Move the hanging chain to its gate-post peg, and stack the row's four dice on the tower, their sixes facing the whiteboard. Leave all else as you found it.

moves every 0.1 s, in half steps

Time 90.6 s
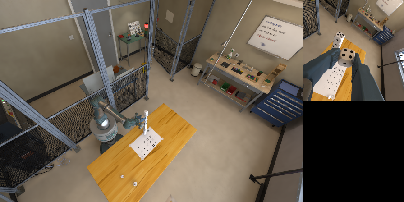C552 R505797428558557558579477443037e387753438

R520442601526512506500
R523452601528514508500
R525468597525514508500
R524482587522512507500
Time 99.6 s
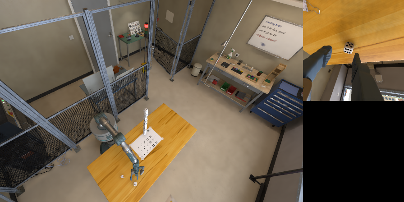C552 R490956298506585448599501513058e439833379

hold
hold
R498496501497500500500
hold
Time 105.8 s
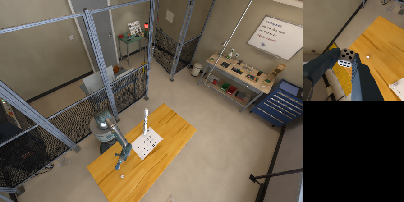C552 R440858319460581457517553583037e407768409

R444400529512472529500
R445400531510474528500
R445400531510474528500
R446400530510474531500
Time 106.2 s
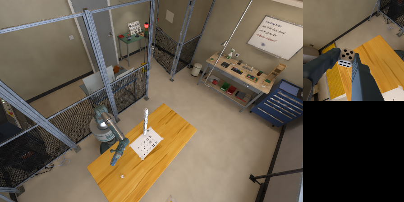C552 R429838325455576454490547588037e398760419

R446400532510474531500
R446400532510474531500
R446398532512474529500
R448398534510474531500
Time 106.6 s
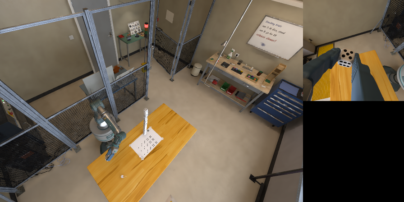C552 R419818331449570450465536586037e388755429

R448400534510474531500
R447400537510476531500
R447400537510476531500
R446400538509476532500
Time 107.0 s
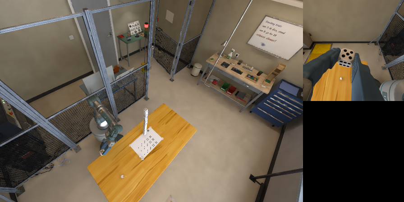C552 R408798338444562445443520580037e379752439

R446402538507476530500
R452410536508480528500
R461424531507482523500
R471446522506488519500
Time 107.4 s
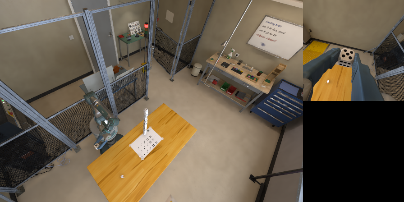C552 R399782345443555440430505571037e369750449

R482464516502492512500
R491482508
R495492504500500503500
R497498503
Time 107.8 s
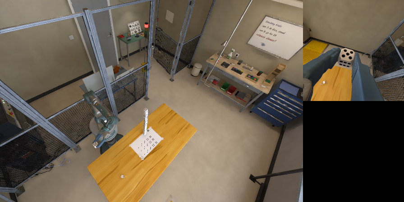C552 R397779346441553439428501570037e367750451

hold
hold
B500506500
B499516500
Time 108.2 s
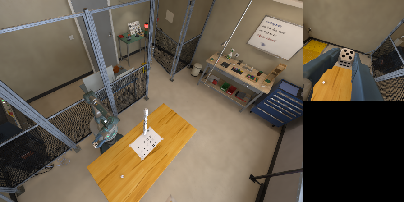C552 R397779346441554439428501570037e368750451

B498529500
B498541499
B497551499
B497559499
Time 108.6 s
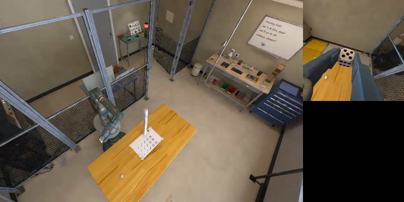C552 R409779360441553439429501570037e378750463

B496565500
B496569499
B496570499
B496569499
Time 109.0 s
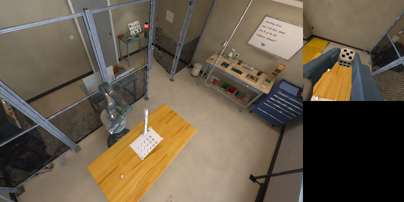C552 R427779381441553439429501570037e395750483

B496565500
B497559500
B498552500
B498542499
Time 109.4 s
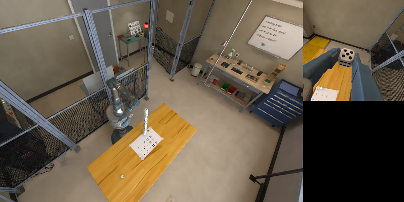C552 R443779399441553439429501570037e411750502

B498531499
B499518500
B500509500
B500509500
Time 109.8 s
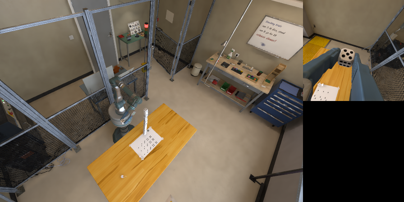C552 R446779404441553439429501570037e417750509

B501519500
B502532499
B503544499
B503553499
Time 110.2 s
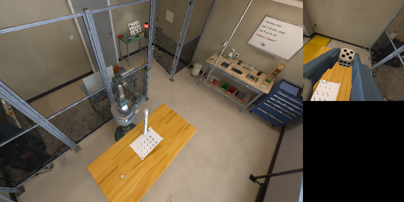C552 R457779414441553439429501570037e426750517

B503561499
B504566498
B504569498
B504569499
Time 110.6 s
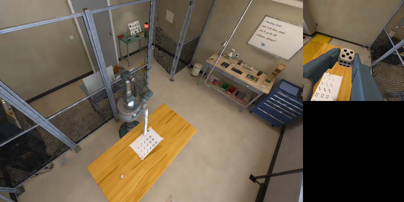C552 R476779432441553440429501571037e445750534

B504568499
B504564499
B504557499
B503548499
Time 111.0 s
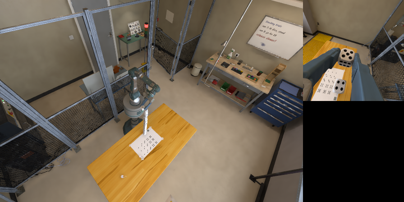C552 R495779449440553440430501571037e464750552

R493498498 B502537499
B501526499
B501513500
hold
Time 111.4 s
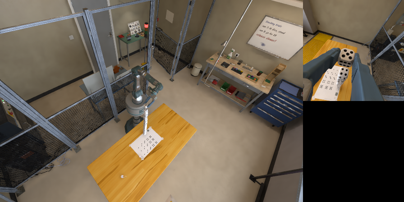C552 R501778455440553440430501571037e472750560

hold
hold
hold
R498496507
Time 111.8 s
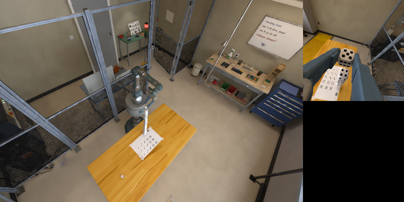C552 R501779455440553440430501571037e472750560

R496498508500498500500
R494502508
R494508508501496502500
R495514507
